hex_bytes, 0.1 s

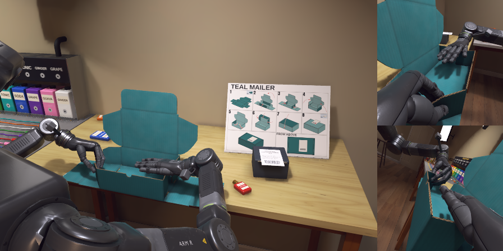R -125 591 836, -49 87 5, -74 -45 50, 26, tips 55 104 75, 26 140 101, 5 150 106, -17 145 97, -40 123 85. L -341 551 889, 37 76 -54, -90 16 -40, 0, tips 16 -40 124, 21 -54 125, 4 -52 124, -13 -50 123, -27 -50 110. Base. Camera 608, -1 40 92, 100 2 0

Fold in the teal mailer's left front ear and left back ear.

800800800800800800B8A80080080080080080080080080080080080080080080080A7A280C8187EF7E3FFF7FE8147FE8008008008027EF7FD7FE7EE8018017F1800800800800
